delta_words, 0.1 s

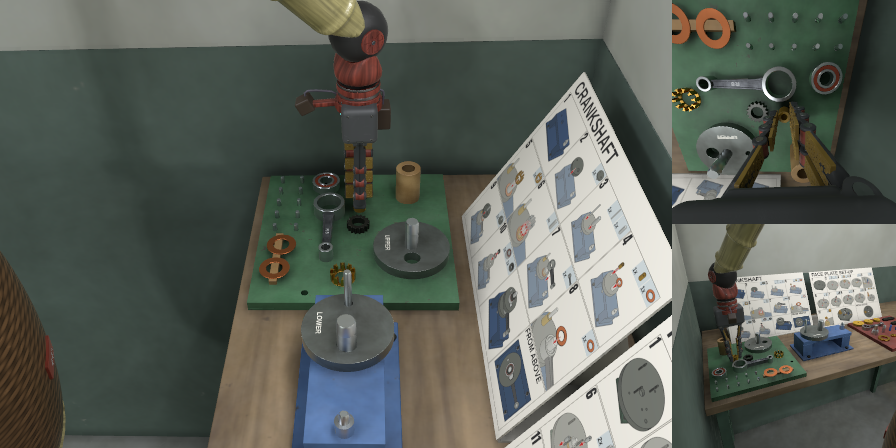R 10 691 904, -1 100 0, -1 0 100, 18. Camera 743, -3 64 77, 100 4 0

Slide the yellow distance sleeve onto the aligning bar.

R close 9
